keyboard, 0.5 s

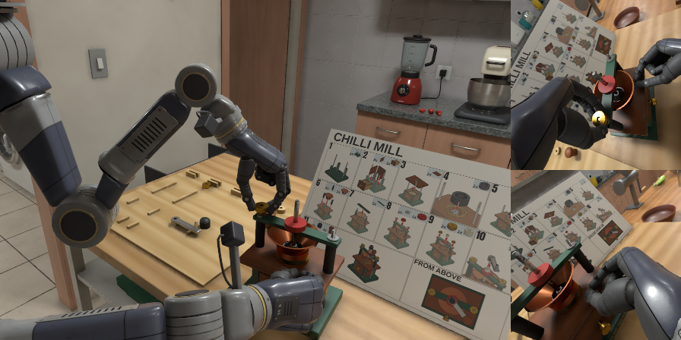R 85 405 492, 15 41 90, 99 -1 -16, 0, tips 19 39 123, 18 55 123, 6 44 69, -10 41 61, -21 40 55. L 22 325 587, -1 100 0, -100 -1 1, 17, tips 16 -31 124, 24 -63 125, 6 -62 125, -10 -42 56, -22 -42 51. Base. Camera 1392, 1 40 92, 100 -3 0

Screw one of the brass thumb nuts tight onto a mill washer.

R> z3 index 0 1 1 middle 0 0 3 ring 0 0 1 little 0 0 2 L> e50 x15
